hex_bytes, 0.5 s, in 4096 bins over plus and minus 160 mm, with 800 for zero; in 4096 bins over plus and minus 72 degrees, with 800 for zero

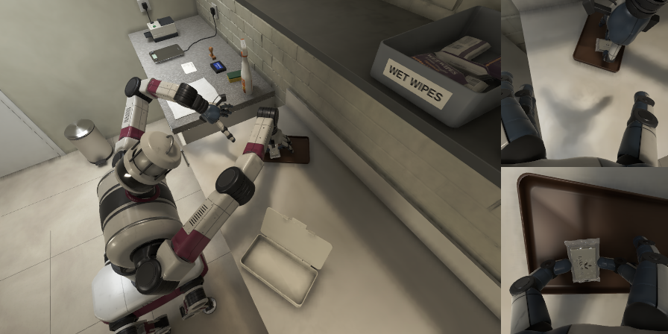R 53 850 742, 12 98 13, 99 -13 8, 36, tips 0 -28 129, 23 79 145, 0 26 131, -23 79 145. L -132 725 786, 64 76 9, 13 0 -99, 126, tips 0 88 139, 23 -101 130, 0 -86 141, -23 -86 140. Camera 864, -5 79 61, 100 7 0

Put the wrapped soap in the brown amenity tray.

7FA7F284E800800800D588007F18128008008008008138068007EE809801801801800800800000800800800800800800800800800800800800
